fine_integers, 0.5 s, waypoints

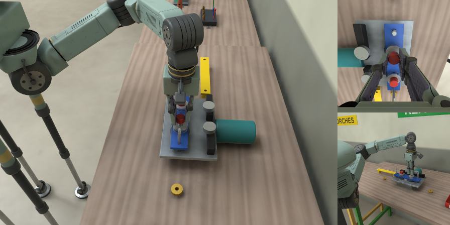R 696 -128 139, 0 0 -100, -100 0 0, 23. Base. Camera 708 -646 670, -6 70 -71, 100 7 -1
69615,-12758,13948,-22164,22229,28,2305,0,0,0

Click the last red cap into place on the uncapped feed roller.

69608,-12779,12815,-22168,22238,19,1357,3,15,0
